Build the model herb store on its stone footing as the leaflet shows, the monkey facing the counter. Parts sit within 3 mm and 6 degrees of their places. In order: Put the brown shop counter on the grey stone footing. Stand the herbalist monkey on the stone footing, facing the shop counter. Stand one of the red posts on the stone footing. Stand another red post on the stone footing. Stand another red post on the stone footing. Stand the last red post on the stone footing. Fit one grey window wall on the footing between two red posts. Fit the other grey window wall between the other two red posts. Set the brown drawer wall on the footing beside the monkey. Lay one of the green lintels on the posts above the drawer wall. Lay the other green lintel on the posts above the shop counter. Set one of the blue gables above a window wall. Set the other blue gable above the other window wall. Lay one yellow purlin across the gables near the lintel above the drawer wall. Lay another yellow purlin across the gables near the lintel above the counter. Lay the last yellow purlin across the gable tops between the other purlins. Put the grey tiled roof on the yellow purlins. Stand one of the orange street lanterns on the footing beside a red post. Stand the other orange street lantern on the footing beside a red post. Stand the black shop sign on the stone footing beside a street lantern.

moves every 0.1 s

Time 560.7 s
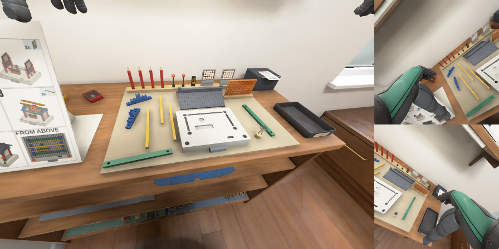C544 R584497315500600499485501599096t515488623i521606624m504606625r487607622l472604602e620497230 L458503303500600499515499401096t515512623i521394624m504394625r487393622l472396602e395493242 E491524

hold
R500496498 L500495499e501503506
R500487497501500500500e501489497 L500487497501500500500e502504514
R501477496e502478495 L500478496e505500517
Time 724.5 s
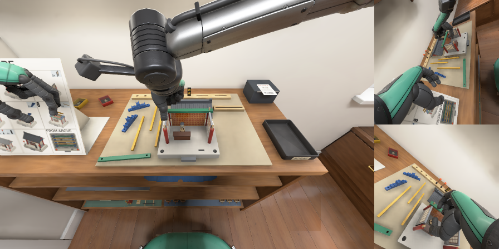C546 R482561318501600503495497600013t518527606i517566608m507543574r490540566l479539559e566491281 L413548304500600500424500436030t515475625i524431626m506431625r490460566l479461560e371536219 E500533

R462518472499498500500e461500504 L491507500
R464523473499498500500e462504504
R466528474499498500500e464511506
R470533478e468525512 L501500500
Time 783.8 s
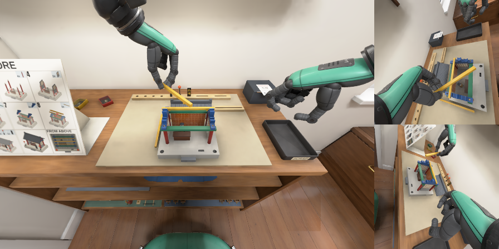C546 R559551305500600499423500563017t517525607i517570608m506544574r490540566l479539559e628529229 L484543328493599493426490434004t515464624i524445625m507445625r490457556l478458551e398506272 E500533

L508497490498481502500
L508498489498481502500e507484497
L507499490498481501500e509483497
L507500490498480501500
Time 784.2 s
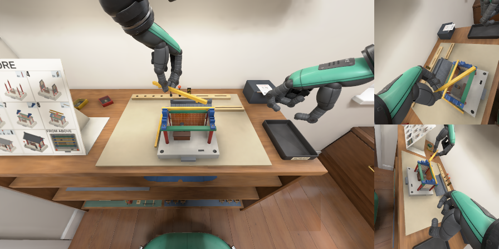C546 R559551305500600499423500563017t517525607i517570608m506544574r490540566l479539559e628529229 L487542324493599488448486416004t515464624i524445625m507445625r490457556l478458551e401500271 E500533

L507501491498480501500
L507502491498481501500
L506505491498481501500
L506507491497481501500t502490497
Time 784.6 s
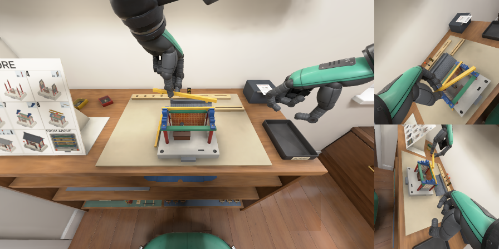C546 R559551305500600499423500563017t517525607i517570608m506544574r490540566l479539559e628529229 L490544320496599483474483405004t515464624i524445625m507445625r490457556l478458551e406495271 E500533

L506510492497481501500
L505515492497481500500e512492502
L504521494498485500500e510495503
L503526495499490500500e508500505
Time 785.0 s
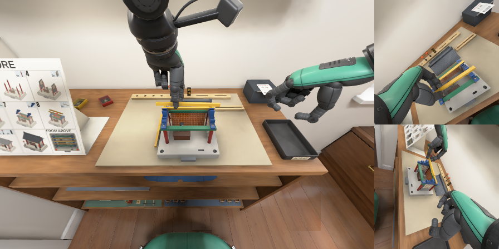C546 R559551305500600499423500563017t517525607i517570608m506544574r490540566l479539559e628529229 L492551317500598479497479402004t515464624i524445625m507445625r490457556l478458551e410492272 E500533

L502525497499495500500
L501521499500498500500
L500513500
L500506500500500500500
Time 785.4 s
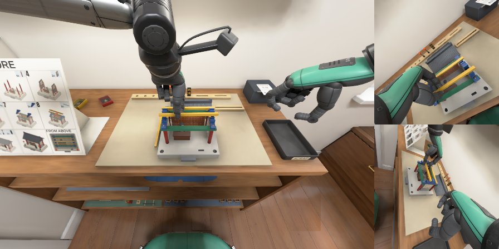C546 R559551305500600499423500563017t517525607i517570608m506544574r490540566l479539559e628529229 L493559316500598479501479402004t515464624i524445625m507445625r490457556l478458551e412494274 E500533

hold
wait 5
L500501499
L499503499499500500500
L499505500497501500500
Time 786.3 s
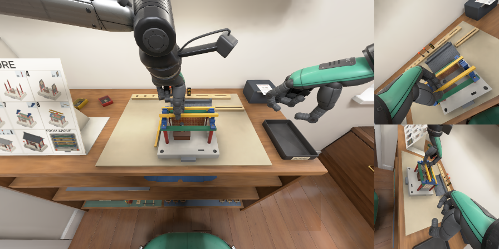C546 R559551305500600499423500563017t517525607i517570608m506544574r490540566l479539559e628529229 L493560316500598479500479402004t515464624i524445625m507445625r490457556l478458551e412494275 E500533

L499505500
L500505500
L500504500500500501500
L500502501
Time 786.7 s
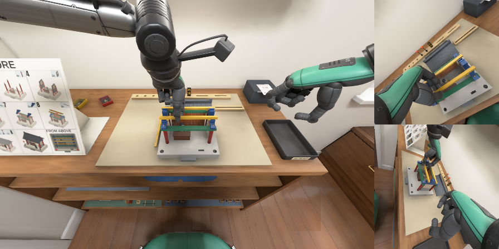C546 R559551305500600499423500563017t517525607i517570608m506544574r490540566l479539559e628529229 L493562316500597476500476403004t515464624i524445625m507445625r490457556l478458551e412495275 E500533

L500501502500500500500
L500500502
L500500501501500500500
L500500499506500500500
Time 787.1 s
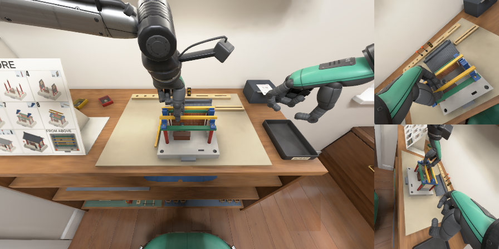C546 R559551305500600499423500563017t517525607i517570608m506544574r490540566l479539559e628529229 L493562317500597477500477403004t515464624i524445625m507445625r490457556l478458551e412496276 E500533

L500501497511500500500
L500501495514500500500
L500501495514500500500e499491493
L500500497
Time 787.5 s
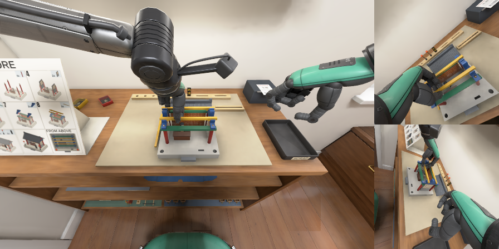C546 R559551305500600499423500563017t517525607i517570608m506544574r490540566l479539559e628529229 L493563316500600495500495400004t515464624i524445625m507445625r490457556l478458551e411493273 E500533

hold
L500500500500500500500
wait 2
Lt501493498i499503499m500503499
Lt500498500i500501500m500501500
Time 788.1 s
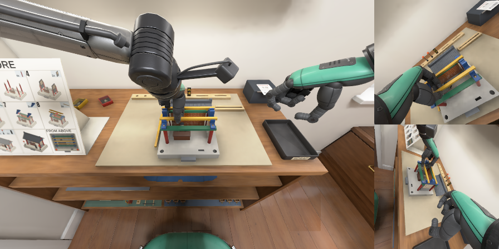C546 R559551305500600499423500563017t517525607i517570608m506544574r490540566l479539559e628529229 L493563316500600497500497400004t515464624i524445625m507445625r490457556l478458551e411492273 E500533

Lt500501500i500499500m500499500
Lt500501500i500499500m500498500
Lt500502500i500498500m500498500
Lt500502500i500497500m500497500
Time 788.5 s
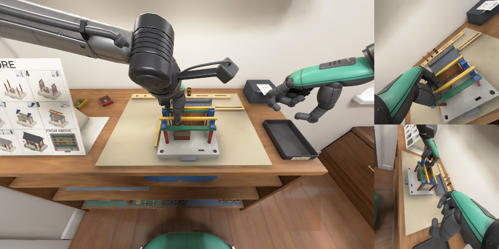C546 R559551305500600499423500563017t517525607i517570608m506544574r490540566l479539559e628529229 L493563316500600497500497400009t515466625i524443626m507443626r490457556l478458551e411492273 E500533

Lt500506500i500493500m500493500r500501502l500501501
Lt500504500r500503503l501502505
Lr500502506l500501503
Lr500501504l501502503
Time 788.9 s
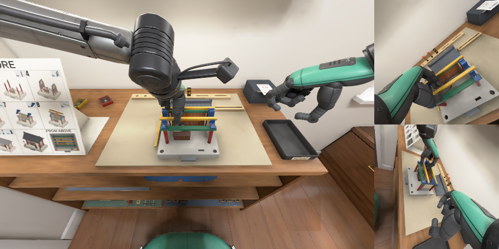C546 R559551305500600499423500563017t517525607i517570608m506544574r490540566l479539559e628529229 L493563316500600497500497400019t515470625i524436626m507436626r490460561l478460555e411492273 E500533

Lr500500503l501502503
Lr500500502
Lr500500502l500500502
Lr500500502
Lr500500502l500500501
Lr500500502l500500502
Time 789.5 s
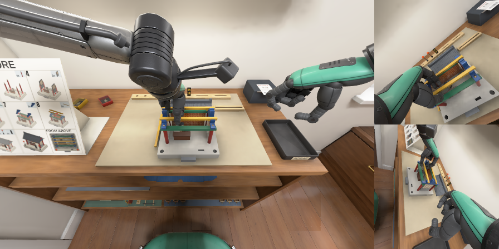C546 R559551305500600499423500563017t517525607i517570608m506544574r490540566l479539559e628529229 L493563316500600497500497400020t515471625i524436626m507436626r490460565l479462559e411492273 E500533

hold
L500497499
L500487499
L499476501500501500500
L497466503500506500500
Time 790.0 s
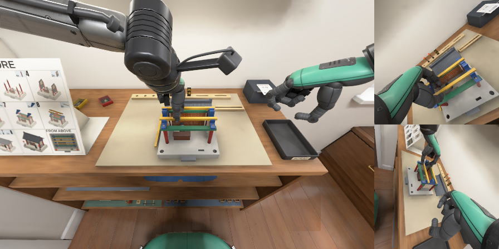C546 R559551305500600499423500563017t517525607i517570608m506544574r490540566l479539559e628529229 L493558316500600497499497400020t515471625i524436626m507436626r490460566l478461560e410491272 E500533

L495463505501512500500e486497487
L493469508501516500500
L491479510500518500500
L491488511500519500500
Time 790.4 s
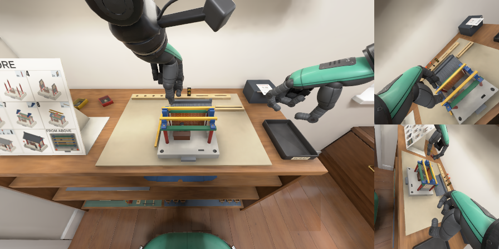C546 R559551305500600499423500563017t517525607i517570608m506544574r490540566l479539559e628529229 L490545319499600497478497403020t515471625i524436626m507436626r490460566l478461560e404492267 E500533

L491494512500520500500
L491498511500520500500
L491500511501519500500
L490503511501519500500e489513498
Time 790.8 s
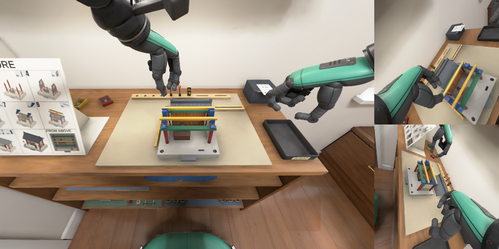C546 R559551305500600499423500563017t517525607i517570608m506544574r490540566l479539559e628529229 L486544324499600498451498413020t515471625i524436626m507436626r490460566l478461560e397499267 E500533

L490505511500520500500
L490507512500520500500
L491509512501520499500
L491511511500519499500
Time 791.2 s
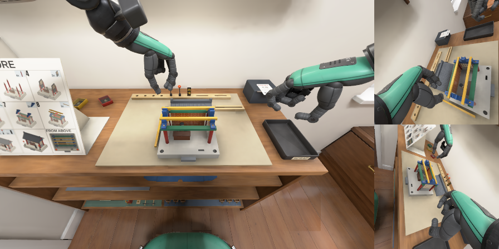C546 R559551305500600499423500563017t517525607i517570608m506544574r490540566l479539559e628529229 L482546329499600499428498430020t515471625i524436626m507436626r490460566l478461560e394506267 E500533

L491513511500519500500
L490515511501520500500
L490517512501520500500
L490519512500519500500e502513507
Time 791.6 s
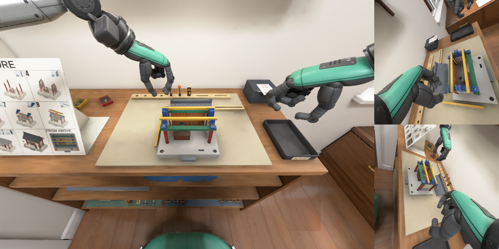C546 R559551305500600499423500563017t517525607i517570608m506544574r490540566l479539559e628529229 L478553334499600500411499454020t515471625i524436626m507436626r490460566l478461560e393513270 E500533

L491522511500519500500
L491526511500520500500
L491531511500520500500
L491537512500519500500
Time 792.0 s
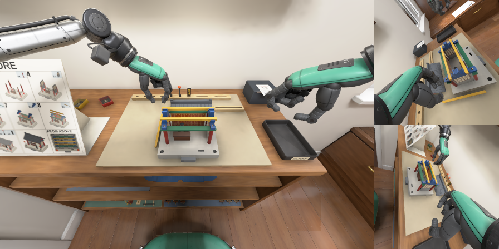C546 R559551305500600499423500563017t517525607i517570608m506544574r490540566l479539559e628529229 L474564339499600499402499481020t515471625i524436626m507436626r490460566l478461560e396521275 E500533

L492542510501517500500e509520512
L494543506501511500500e506517508
L497538504500506500500e503514503
L499527502
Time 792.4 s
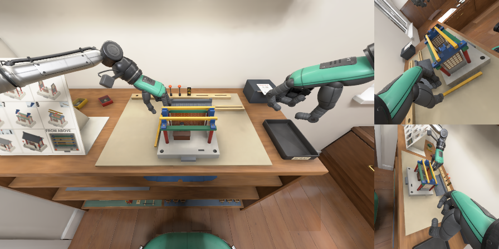C546 R559550305500600499423500563017t517525607i517570608m506544574r490540566l479539559e628529229 L472581342500600500400500498020t515471625i524436626m507436626r490460566l478461560e398528278 E500533

L499518500
L499508499
L500502500
hold
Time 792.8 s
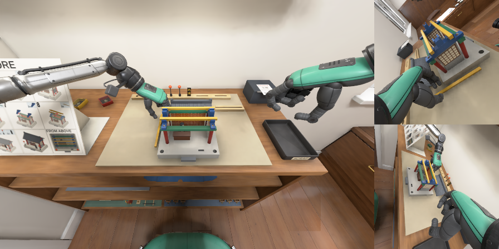C546 R559551305500600499423500563017t517525607i517570608m506544574r490540566l479539559e628529229 L472586342499600500400499499020t515471625i524436626m507436626r490460566l478461560e399530278 E500533

hold
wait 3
L499505500
L499511500500500499500
L499513500
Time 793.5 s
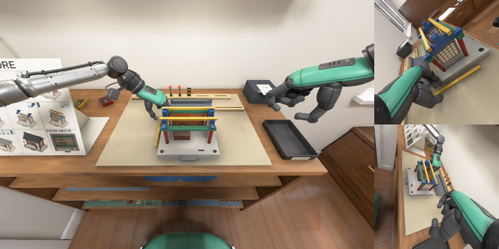C546 R559551305500600499423500563017t517525607i517570608m506544574r490540566l479539559e628529229 L472589342500600499400500499020t515471625i524436626m507436626r490460566l478461560e399531278 E500533

L500511500
L500506500
hold
hold
Lt500494500i499506500m499506500
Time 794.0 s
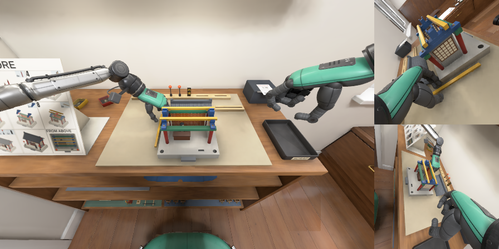C546 R559551305500600499423500563017t517525607i517570608m506544574r490540566l479539559e628529229 L472591342500600500400500499019t515470625i524436626m507436626r490460566l478461560e399533278 E500533

hold
Lt500494500i500506500m500506500
Lt500494500i500506500m500506500
Lt500494500i500506500m500506500
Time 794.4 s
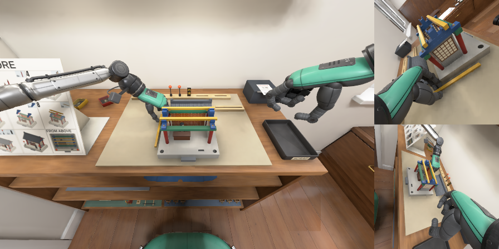C546 R559551305500600499423500563017t517525607i517570608m506544574r490540566l479539559e628529229 L472591342500600500400500499005t515464625i524444626m506444626r490460566l478461560e399533278 E500533

Lt500498499i500502499m500502499
Lt500493497i499503498m500503498r500499499l501499499
Lt501488496i499504498m500504497r500500497l501500497
Lt501488496i499505498l501500497
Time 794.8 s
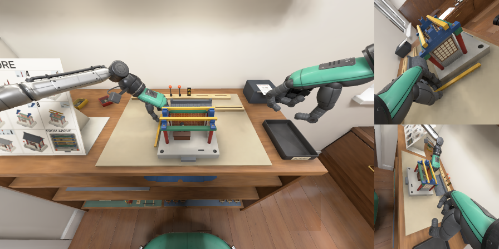C546 R559551305500600499423500563017t517525607i517570608m506544574r490540566l479539559e628529229 L472591342500600500400500499004t515463625i524444626m507444626r490460564l479461558e399533278 E500533

Li499506498m499505497r500500497l501500497
Lm499506497r500500497l501500497
Lr500500497
Lr500500497l500500498
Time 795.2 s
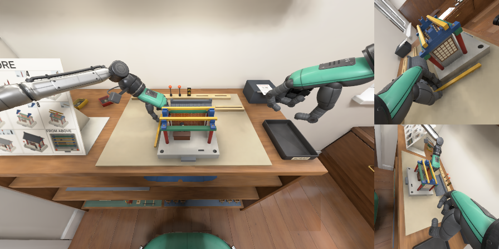C546 R559551305500600499423500563017t517525607i517570608m506544574r490540566l479539559e628529229 L472591342500600500400500499004t515463624i524444626m506444625r490460560l480461555e399533278 E500533

L500495499
L500488499r500499497l500499498
L498477497501498500500
L496466493500495501500e490483491
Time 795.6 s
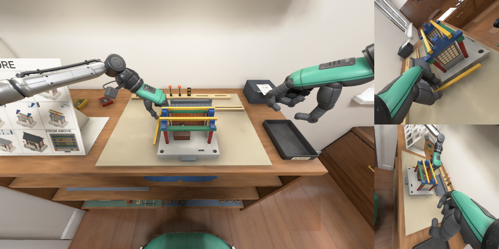C546 R559551305500600499423500563017t517525607i517570608m506544574r490540566l479539559e628529229 L471585341500600500400500496004t515463624i524444626m506444625r491460558l479460552e398531277 E500533

L493458487500491501500r499499499l500499499e484478484
L490456480500487502500e479478477
L489458477499483502500e479480475
L490463477499482502500r500499499l500499499
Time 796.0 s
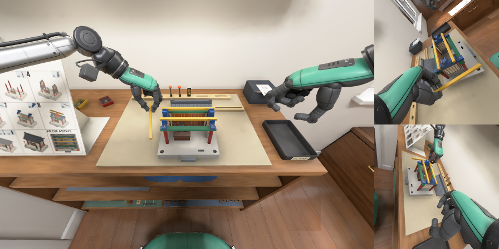C546 R559551305500600499423500563017t517525607i517570608m506544574r490540566l479539559e628529229 L467567333497600500403497476004t515463624i524444626m506444625r490459557l479459552e390522269 E500533

L492467479499481502500
L494470480499481503500
L496473482498481502500
L499476484498481502500
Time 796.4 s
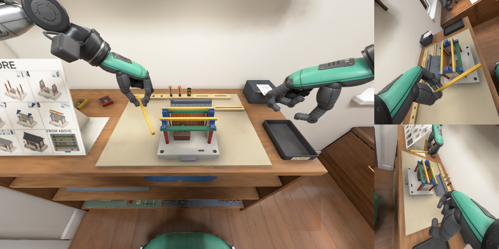C546 R559551305500600499423500563017t517525607i517570608m506544574r490540566l479539559e628529229 L464555325495600497413494450004t515463624i524444626m506444625r490458556l478458551e384517260 E500533

L501478486498482502500
L502479487498482502500e500486493
L504481489498481502500e502484495
L507483491498481502500
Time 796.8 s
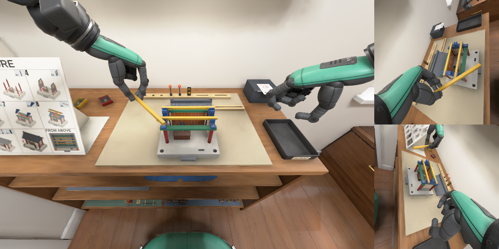C546 R559550305500600499423500563017t517525607i517570608m506544574r490540566l479539559e628529229 L466546320493599493430490429004t515463624i524444626m506444625r490458556l478458551e384511257 E500533

L509484492498481502500
L510486494498482501500
L512487496498482501500
L515489498497481501500
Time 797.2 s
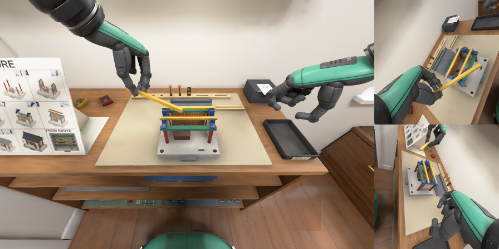C546 R559550305500600499423500563017t517525607i517570608m506544574r490540566l479539559e628529229 L470540317493599488452486413004t515463624i524444626m506444625r490458556l478458551e388505259 E500533

L517492500497481501500
L518495501498482501500e521480511
L520498503498482501500
L523501505498481501500
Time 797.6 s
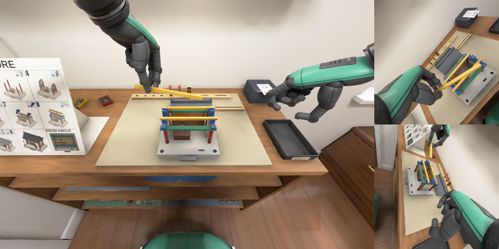C546 R559550305500600499423500563017t517525607i517570608m506544574r490540566l479539559e628529229 L478539318496598483478482404004t515463624i524444626m506444625r490458556l478458551e396497264 E500533

L525509508497481500500
L526517511498482500500
L522525510498486500500
L514529506499493500500e515501512
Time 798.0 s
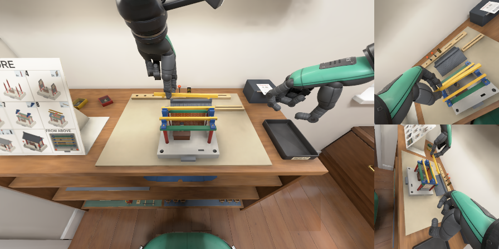C546 R559551305500600499423500563017t517525607i517570608m506544574r490540566l479539559e627529229 L488547322500598479500479402004t515463624i524444626m506444625r490458556l478458551e408494272 E500533

L506527503
L502520500
L500513499
hold
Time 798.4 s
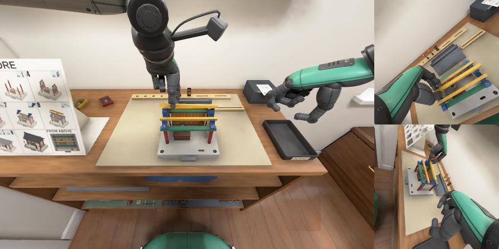C546 R559551305500600499423500563017t517525607i517570608m506544574r490540566l479539559e628529229 L489555322500598479501479402004t515463624i524444626m506444625r490458556l478458551e410496275 E500533

L500501500
hold
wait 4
L500500500500499499500
L499503499498499499500
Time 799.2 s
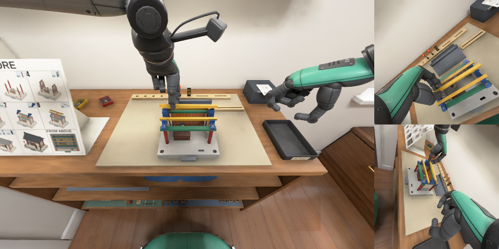C546 R559551305500600499423500563017t517525607i517570608m506544574r490540566l479539559e628529229 L489556322501598479501479402004t515463624i524444626m506444625r490458556l478458551e410496275 E500533

L499505499497499499500
L499505500498499499500m500505498r500499500
L500505500
L500504500
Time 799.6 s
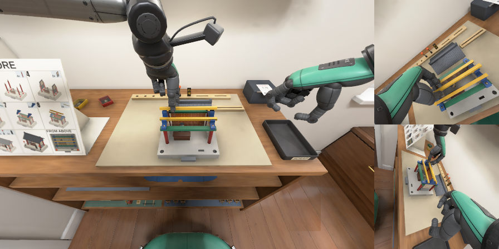C546 R559551305500600499423500563017t517525607i517570608m506544574r490540566l479539559e628529229 L489558322502597476502476403004t515463624i524444626m506444626r490457556l478458551e410497275 E500533

L500502500
L500501501
L500501502
hold
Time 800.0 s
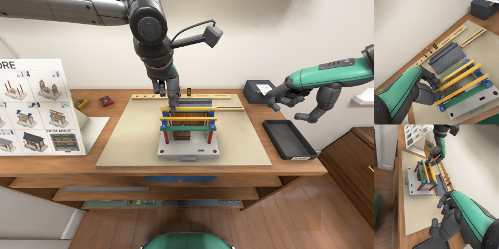C546 R559551305500600499423500563017t517525607i517570608m506544574r490540566l479539559e628529229 L489559323502597476502476403004t515463624i524444626m506444626r490457556l478458551e410498276 E500533

L500500499505500500500
L500500497511500500500
L500501495514500500500e496493492
L500501495514500500500e496493492
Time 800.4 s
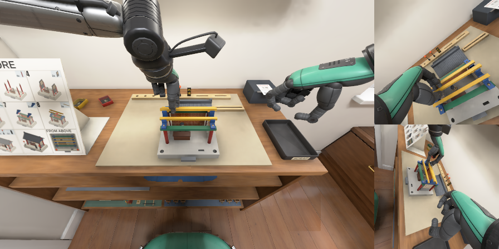C546 R559551305500600499423500563017t517525607i517570608m506544574r490540566l479539559e628529229 L489559322502600492502491400004t515463624i524444626m506444626r490457556l478458551e408496274 E500533

L500500497509500500500e497496495
L500500499
hold
hold
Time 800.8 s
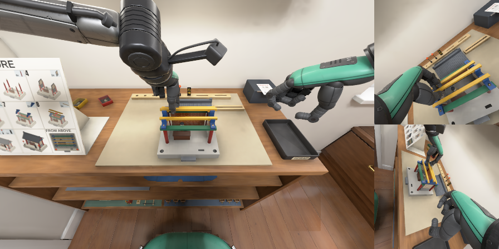C546 R559550305500600499423500563017t517525607i517570608m506544574r490540566l479539559e628529229 L489559322502600497502497400004t515463624i524444626m506444626r490457556l478458551e408495272 E500533

Lt501492498i499505499m500504499
Lt500498500i500501500m500501500
Lt500501500i500499500m500499500
Lt500501500i500498500m500498500
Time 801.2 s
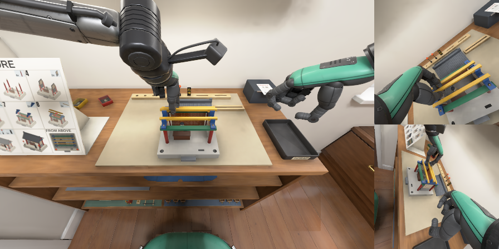C546 R559550305500600499423500563017t517525607i517570608m506544574r490540566l479539559e628529229 L489559322502600497502497400006t515464625i524443626m507443626r490457556l478458551e408495272 E500533

Lt500501499i500498499m500498499
Lt500502500i500497500m500497500
Lt500506500i500494500m500494500r500501502l500501501
Li500494500m500494500l500502504
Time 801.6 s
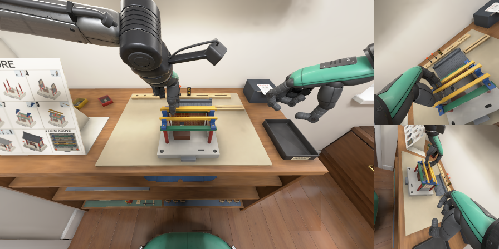C546 R559550305500600499423500563017t517525607i517570608m506544574r490540566l479539559e628529229 L489559322502600497502497400015t515468625i524439626m507438626r490458557l478459552e408495272 E500533

Lr500502506l500501503
Lr500501504l501501505
hold
Lr500500502l500500503
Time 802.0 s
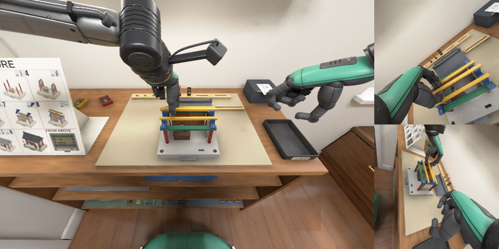C546 R559550305500600499423500563017t517525607i517570608m506544574r490540566l479539559e628529229 L489559322502600497502497400020t515471625i524436625m507435625r490459562l479460557e408495272 E500533

Li499500500r500500502l500500502
Lr500500502l500500502
Lr500500502
Lr500500502
hold
L500497500
L500489500
